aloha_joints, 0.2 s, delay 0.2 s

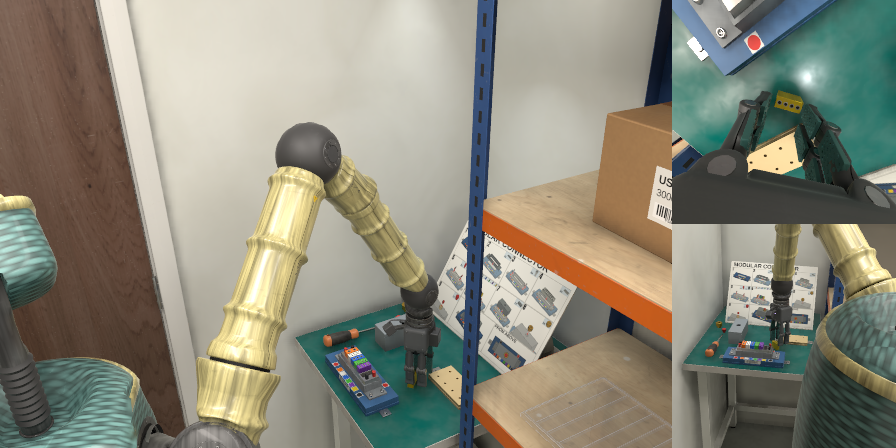R joints 141 18 -38 110 22 -31 58, 547 -640 43, -1 0 -100, 88 -47 -1, 42. Torso joints 563. Camera -611 -378 1009, 90 -6 -43, -10 -99 -6
[2.457, 0.321, -0.668, 1.915, 0.388, -0.544, 1.020, 0.38, 0.563]

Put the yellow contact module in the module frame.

[2.453, 0.325, -0.666, 1.914, 0.389, -0.538, 1.018, 0.38, 0.563]
